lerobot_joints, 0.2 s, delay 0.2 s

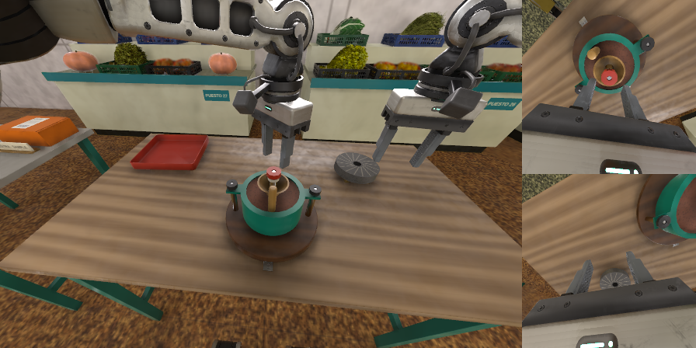R joints 134 50 -123 102 -63 87 -126, 427 -252 232, 0 0 -100, 18 98 0, 60. L joints 122 9 -110 83 -56 82 -163, 434 -8 222, 0 0 -100, 77 64 0, 46. Torso joints 377. Base. Head 3 41. Camera 124 5 438, 75 5 -66, 6 -100 0
{"right_j1.pos": 134.0, "right_j2.pos": 49.6, "right_j3.pos": -123.4, "right_j4.pos": 102.0, "right_j5.pos": -63.0, "right_j6.pos": 87.1, "right_j7.pos": -126.4, "right_grip.pos": 55, "left_j1.pos": 121.9, "left_j2.pos": 8.7, "left_j3.pos": -109.5, "left_j4.pos": 83.4, "left_j5.pos": -56.5, "left_j6.pos": 81.7, "left_j7.pos": -163.3, "left_grip.pos": 42, "t1.pos": 377.3, "forward.pos": 0.0, "left.pos": 0.0, "turn_left.pos": 0.0, "pan.pos": 3.5, "tilt.pos": 41.2}

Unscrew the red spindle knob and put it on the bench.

{"right_j1.pos": 133.9, "right_j2.pos": 49.7, "right_j3.pos": -123.4, "right_j4.pos": 102.3, "right_j5.pos": -63.2, "right_j6.pos": 86.8, "right_j7.pos": -126.1, "right_grip.pos": 55, "left_j1.pos": 121.8, "left_j2.pos": 8.9, "left_j3.pos": -109.7, "left_j4.pos": 83.8, "left_j5.pos": -56.8, "left_j6.pos": 81.2, "left_j7.pos": -163.0, "left_grip.pos": 42, "t1.pos": 377.3, "forward.pos": -0.2, "left.pos": 0.0, "turn_left.pos": 0.0, "pan.pos": 3.5, "tilt.pos": 41.2}
